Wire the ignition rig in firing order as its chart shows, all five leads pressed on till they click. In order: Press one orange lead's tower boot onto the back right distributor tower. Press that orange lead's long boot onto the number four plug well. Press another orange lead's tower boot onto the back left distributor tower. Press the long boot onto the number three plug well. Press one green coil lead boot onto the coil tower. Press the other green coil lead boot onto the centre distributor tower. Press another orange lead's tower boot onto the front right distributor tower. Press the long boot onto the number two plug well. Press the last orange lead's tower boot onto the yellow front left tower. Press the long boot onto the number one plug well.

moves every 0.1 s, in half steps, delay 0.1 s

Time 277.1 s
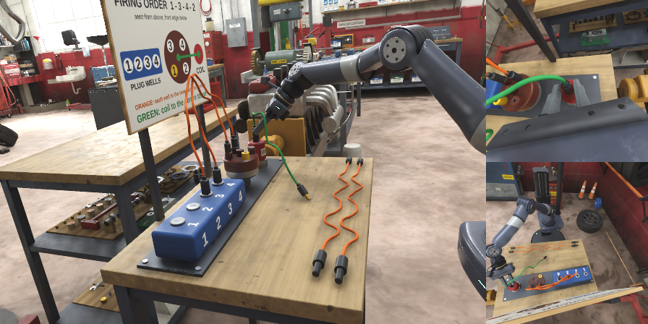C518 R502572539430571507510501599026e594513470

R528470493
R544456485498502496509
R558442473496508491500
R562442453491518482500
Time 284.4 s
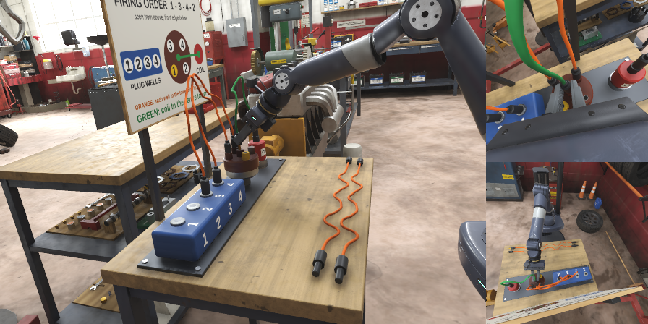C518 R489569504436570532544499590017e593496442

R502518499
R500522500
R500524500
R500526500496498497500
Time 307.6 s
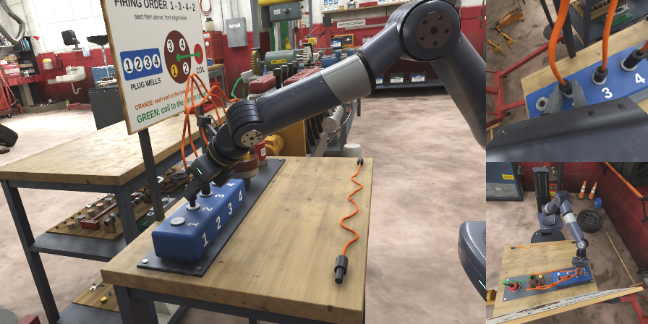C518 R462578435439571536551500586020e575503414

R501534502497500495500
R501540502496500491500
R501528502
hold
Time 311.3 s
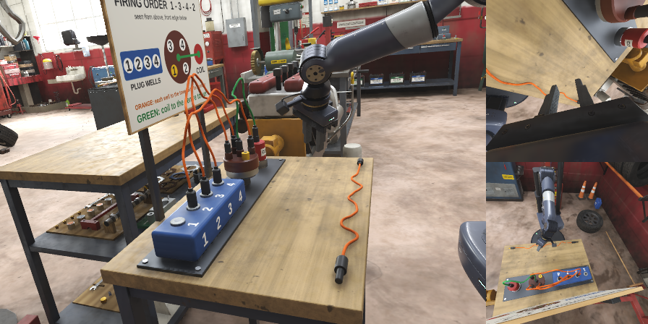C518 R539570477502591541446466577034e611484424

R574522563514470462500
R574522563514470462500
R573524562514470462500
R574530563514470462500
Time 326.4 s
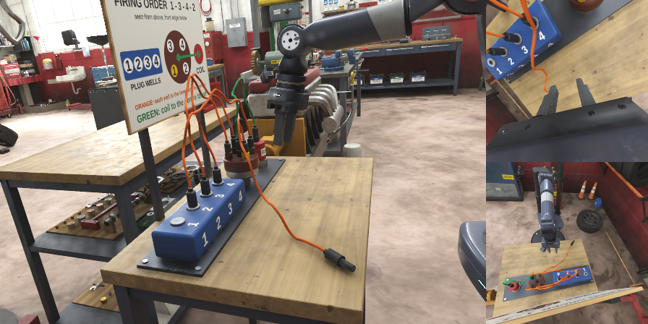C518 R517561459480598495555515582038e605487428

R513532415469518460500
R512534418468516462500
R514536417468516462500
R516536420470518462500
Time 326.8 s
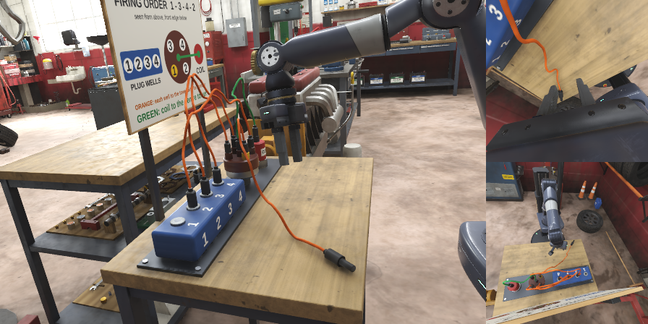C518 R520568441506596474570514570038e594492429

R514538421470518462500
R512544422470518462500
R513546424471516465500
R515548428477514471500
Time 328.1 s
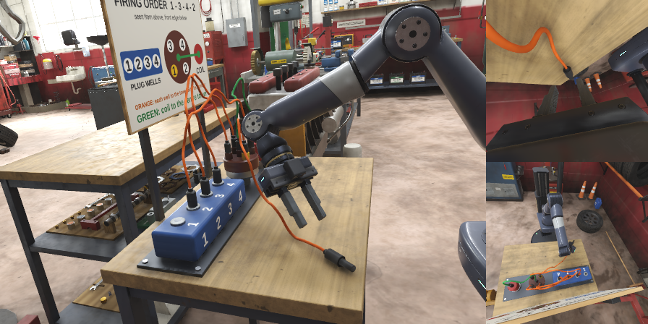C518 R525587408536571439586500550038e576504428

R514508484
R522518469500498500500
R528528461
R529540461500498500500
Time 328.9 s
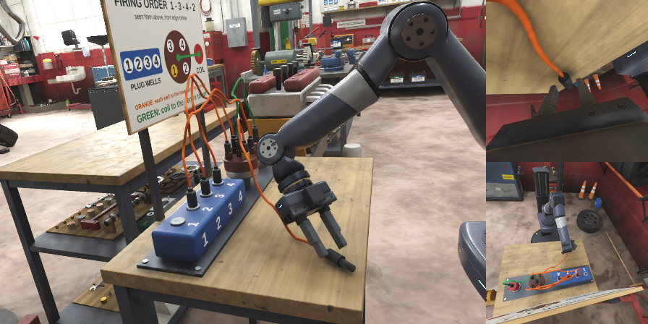C518 R533599397537570439586500552038e576503423

R504508498
hold
R503500501
R501500502500498500462
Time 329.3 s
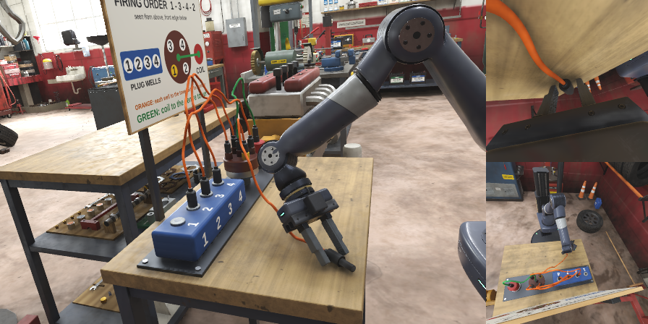C518 R533602397537570439586500552038e575504423

hold
hold
hold
hold
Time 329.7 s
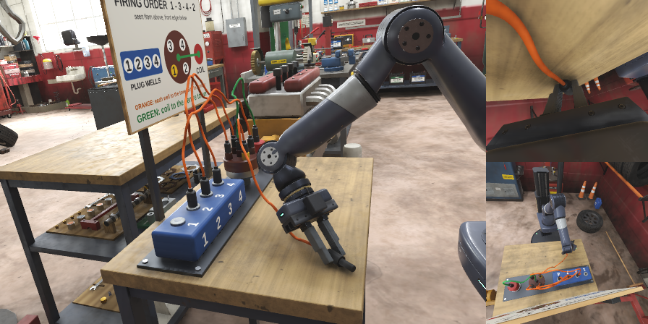C518 R533602397537570440585500552021e575505423

hold
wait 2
R502482499
R498462501502500504500
R488436504509498509500
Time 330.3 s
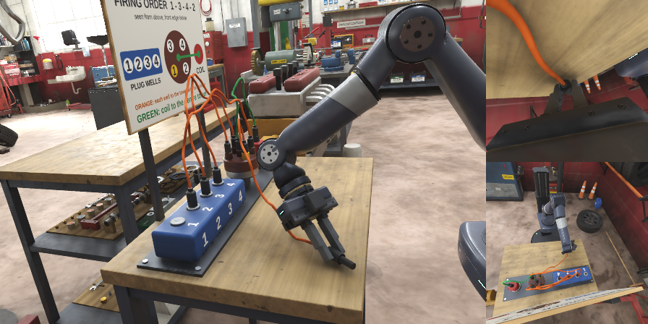C518 R533599397537571440585500552020e575504423

R478418505517494516500
R466416508524492526500
R456430511530490532500
R445440512532488533500
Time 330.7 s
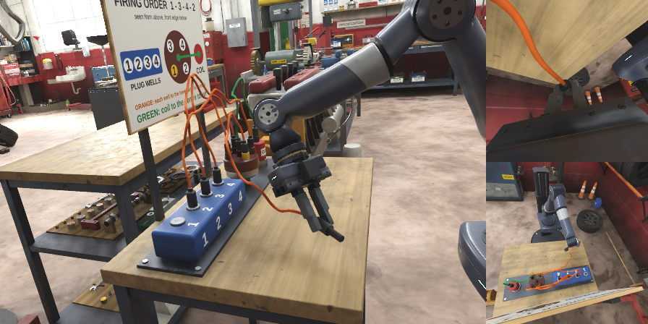C518 R527583398528583452582505556020e585496419

R435448513535488534500
R429458515535488534500
R428464516534488537500
R426472517534488537500
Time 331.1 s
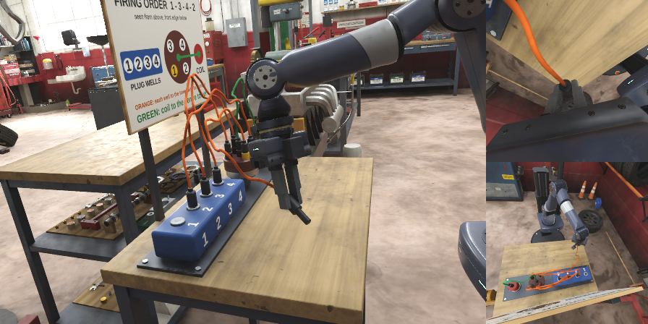C518 R515574400511596475576508565020e589493414

R422476519534488537500
R422480519533490535500
R422480519536490536500
R423482521536488536500
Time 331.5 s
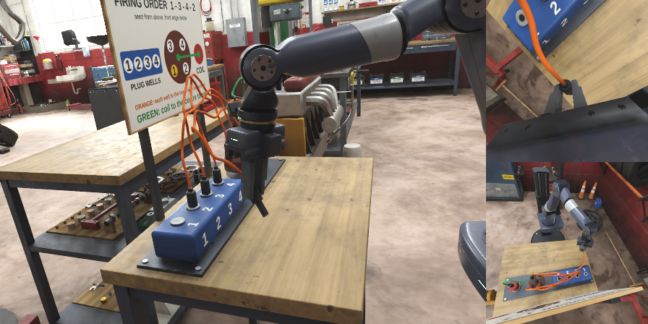C518 R495568405483598503566510574020e589493410

R423482521534488537500
R424484523533488535500
R421488526536488536500
R416494533533488535500
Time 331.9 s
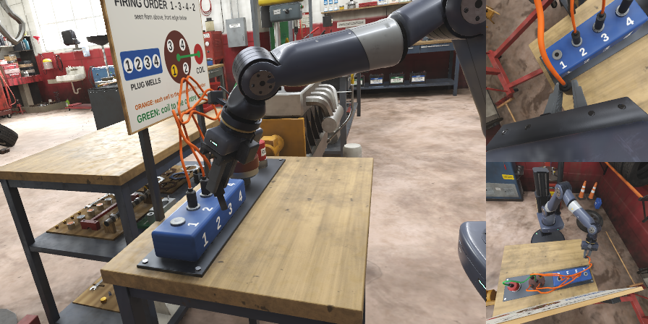C518 R478564409457587525557505582020e586495407

R414498539530488532500
R423514539520492521500
R437530531509498509500
R462534522502500504500
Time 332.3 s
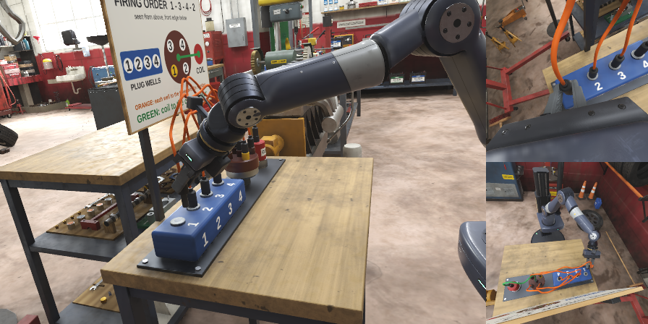C518 R460566416440571535551500586020e578501406

R482528513
R496514506
R501508502
hold
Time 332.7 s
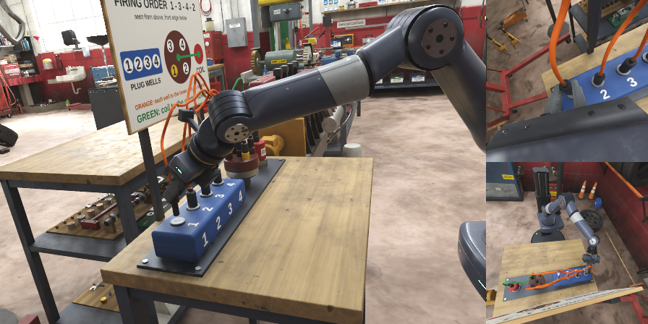C518 R456571418439571536551500586020e573506407

R503500501
hold
hold
hold
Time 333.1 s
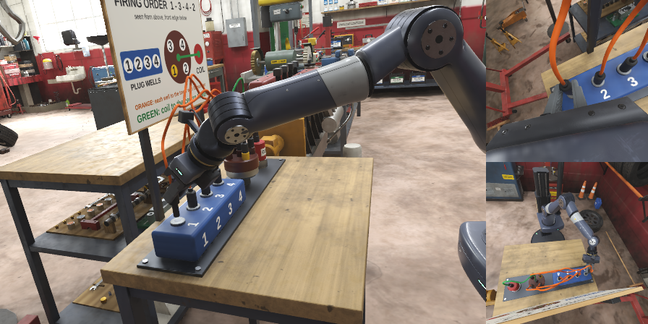C518 R456571418439571536551500586020e573506407

hold
hold
R504498503
hold
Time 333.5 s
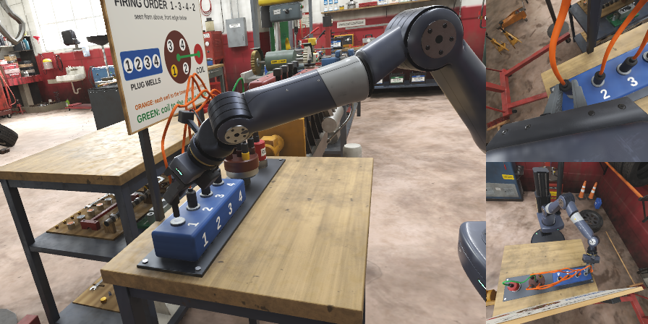C518 R456571418439571536551500586020e573506407

hold
hold
R500502504502500499500
R499508507
R501508506
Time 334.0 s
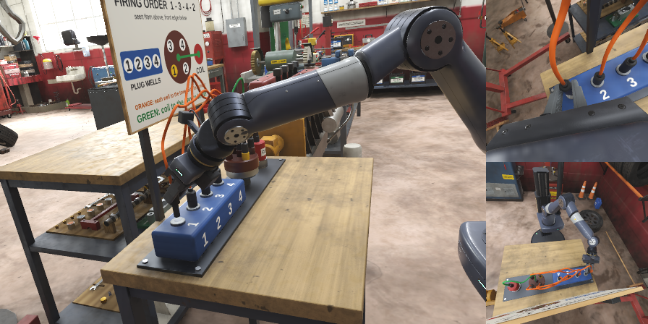C518 R456572419439571536551499586020e573506407

R504506503501500502500
R503508501
R502510499
R503512501
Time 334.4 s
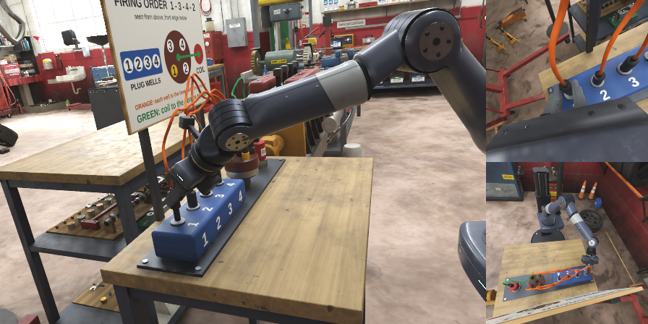C518 R456574419439570537551499586020e572507407

R503516501
R502522504
R502520504
R502528504
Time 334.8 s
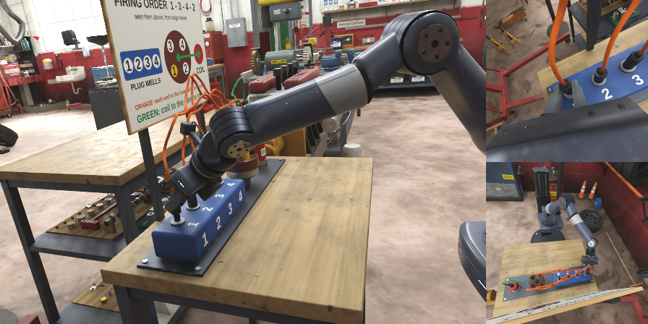C518 R456577419439570536551500586020e571508407

R502528504499500498500
R500534504497500495500
R500540504
R500528504499500494500
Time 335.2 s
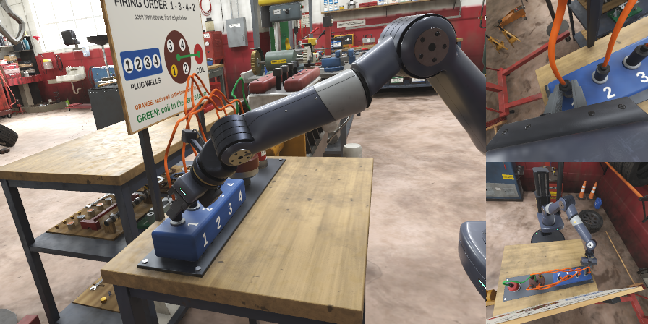C518 R456581419439571536550500586020e570509407

R500520504
R502514504501500497500
R502506504
R502502504500500500500
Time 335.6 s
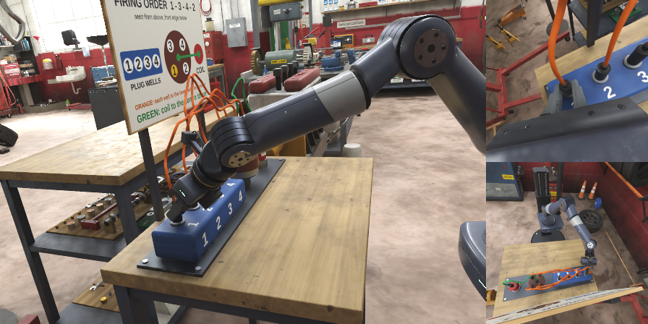C518 R456581419439571536550499586020e570509407

R502498504
R502496504
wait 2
R502496504502502499511
hold
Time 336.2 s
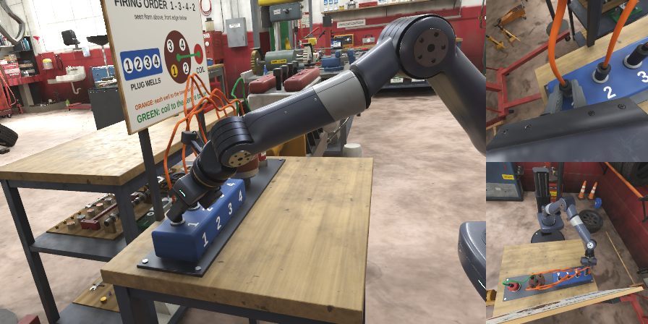C518 R456581419439571536550500586020e570509407

R503496501501500502500
R503498501
R504496500
R506492499
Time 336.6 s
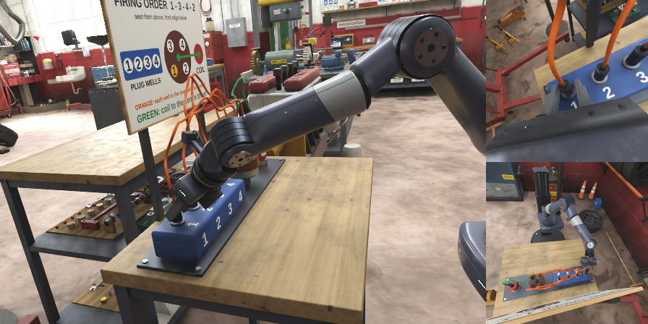C518 R456581420439570537551499586031e570509407

R513484494
R520476490
R529464486
R537450479
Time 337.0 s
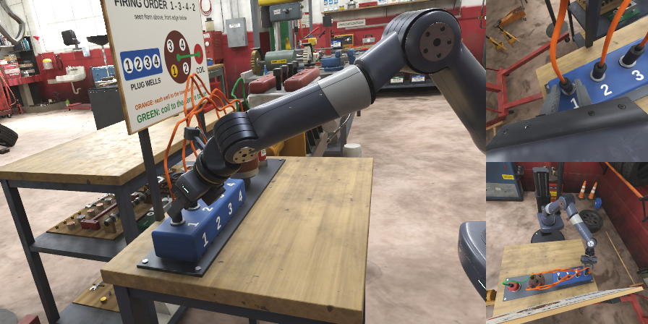C518 R457579418439570537551499586031e572506406

R547436474
R556424469
R560416468
R559416466
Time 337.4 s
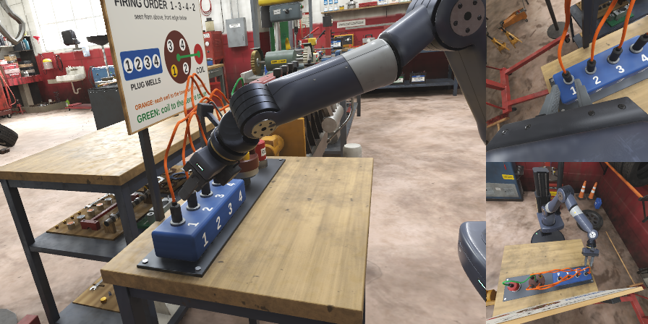C518 R467565412439570537551499586031e583497404

R554422469
R546432475
R532450484
R521464489
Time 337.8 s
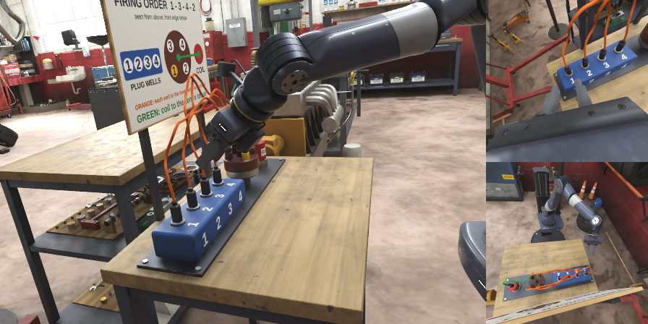C518 R478550406439570537551499586031e595490403

R512480496
R506492499
R503498501
hold
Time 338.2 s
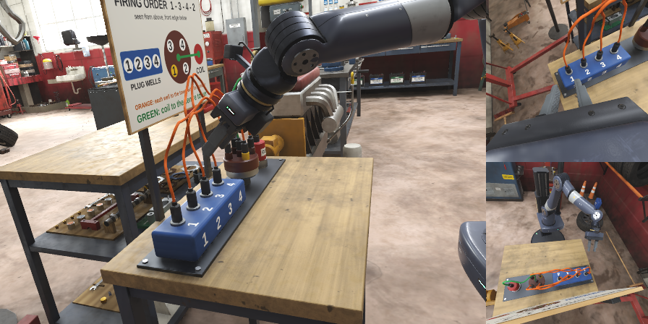C518 R482544404439570537551499586031e598488403

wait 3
R501498502
hold
R501500502
R501500502
hold
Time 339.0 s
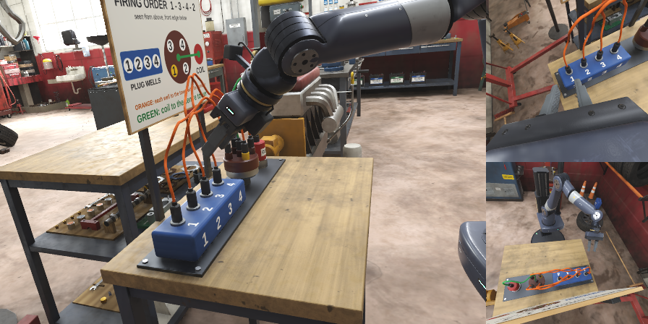C518 R481544404439570537551499586031e598488403

hold
hold
hold
hold
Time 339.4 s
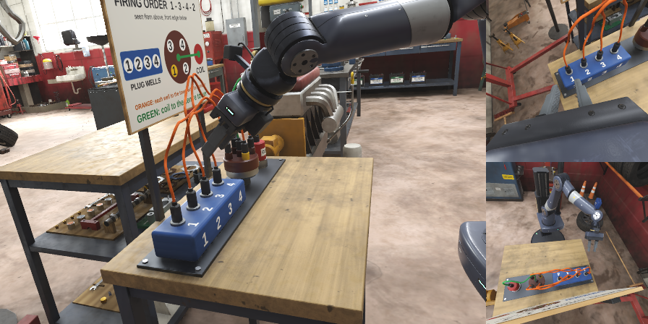C518 R481544404439570537551499586031e598489403

hold
hold
hold
hold
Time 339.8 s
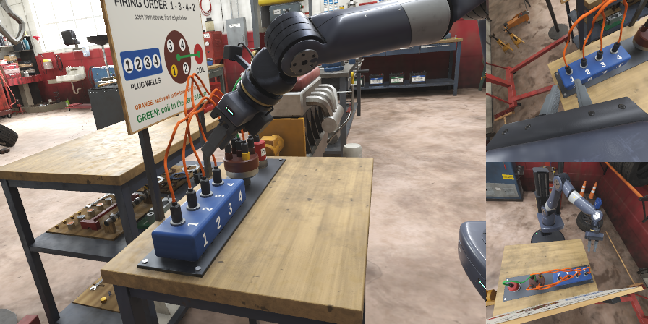C518 R481544404439570537551499586031e598489403

done
